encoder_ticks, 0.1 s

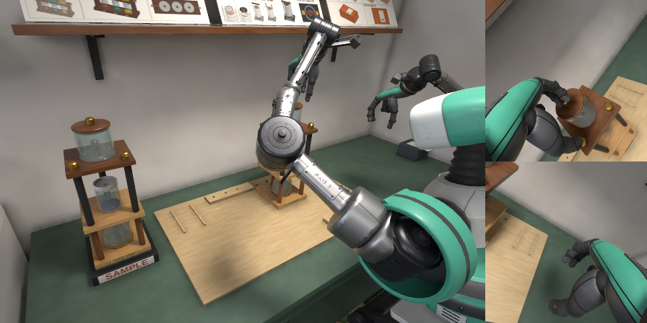R joints 129 68 -71 121 -92 105 -121, 436 -248 351, 0 0 -100, 98 -17 0, 64, tips 15 7 125, 24 86 125, 7 87 125, -10 40 66, -22 39 59. L joints 129 25 -66 78 85 -91 32, 551 28 456, 10 -5 -99, -90 42 -11, 59, tips 15 -10 124, 24 -84 125, 6 -84 125, -10 -39 66, -21 -39 60. Torso joints 169. Base. Camera -79 665 660, 74 -48 -46, -54 -84 2
3516,2825,1244,3426,1001,3244,676,64,15,7,125,24,86,125,7,87,125,-10,40,66,-22,39,59,3516,2328,1298,2939,3010,1009,2408,59,15,-10,124,24,-84,125,6,-84,125,-10,-39,66,-21,-39,60,169,0,0,2048

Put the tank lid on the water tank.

3516,2825,1244,3426,1001,3244,676,64,15,8,125,24,86,125,7,86,125,-10,40,66,-21,39,58,3522,2397,1310,3064,3049,983,2472,60,15,-10,124,24,-84,125,6,-84,125,-10,-40,66,-21,-39,59,169,0,0,2048
